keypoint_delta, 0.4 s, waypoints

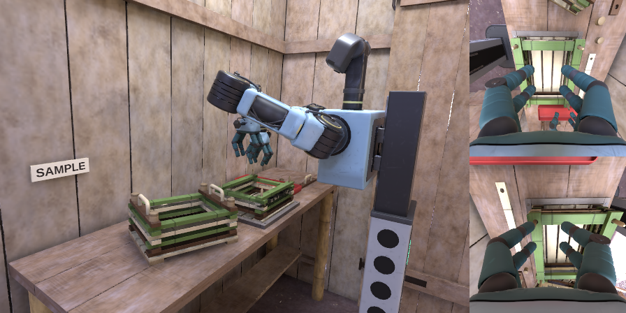R 117 266 1295, 1 100 0, 82 -1 -57, 38, tips 19 -27 131, 19 27 131, -19 28 131, -19 -27 131. L 53 196 1088, -2 100 0, -83 -1 56, 39, tips 19 27 131, 19 -28 131, -19 -28 131, -19 28 131. Base. Camera 437, 1 19 98, 100 -4 0

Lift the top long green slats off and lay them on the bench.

R414522421494499502501500497i500499500m500500500r500500500 L617589523504501501504500501t500500500i500500500m500500500r500500500 B500500500
